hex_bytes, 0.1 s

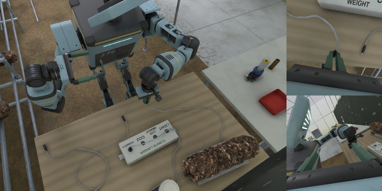R -207 555 528, 91 9 39, 36 25 -90, 110. L 44 820 521, -2 100 1, -93 -2 -38, 10. Base. Camera 1768, 3 83 56, 100 -3 0

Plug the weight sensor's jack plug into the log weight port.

8008008008008008000008918197CC7FB8E580FFFF800800800
